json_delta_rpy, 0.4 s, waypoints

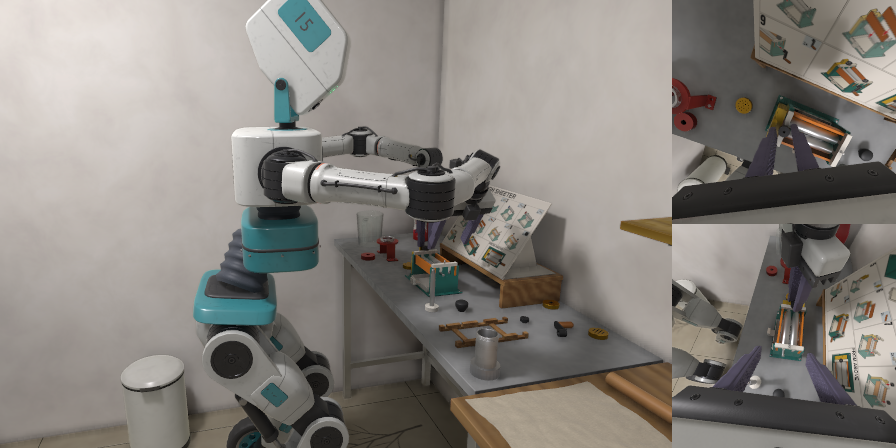R 488 -62 174, -5 55 -83, 99 10 0, 82. L 486 111 113, 0 0 -100, 59 -80 0, 26. Base. Camera 0 -1262 536, 15 96 -24, 99 -15 -1

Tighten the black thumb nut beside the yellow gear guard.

{"right": {"position": {"x": -0.7, "y": 0.1, "z": -0.2}, "rotation": {"roll": -0.2, "pitch": 0.5, "yaw": -0.6}}, "left": {"position": {"x": 0.4, "y": 0.0, "z": 0.0}, "rotation": {"roll": 0.3, "pitch": 0.3, "yaw": 51.4}, "grip": 0.00}}
